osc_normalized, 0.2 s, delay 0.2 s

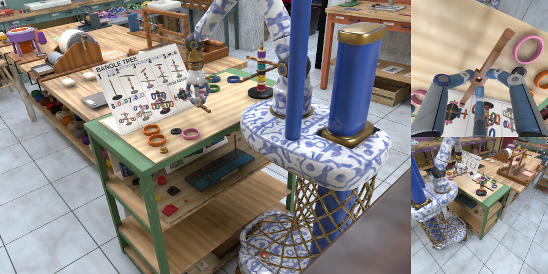R 418 157 948, 1 1 -100, 21 98 2, 27, tips 0 -20 146, 19 11 147, -20 12 146. Base. Camera -629 960 1560, 67 -53 -51, -65 -76 -7

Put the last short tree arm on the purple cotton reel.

[-0.013, -0.228, 0.172, 0.016, 0.003, -0.216, 0.83, 0.000, 0.000, 0.000, 0.000, 0.000, 0.000, 0.000, 0.000, 0.000, 0.000, 0.000, 0.000]
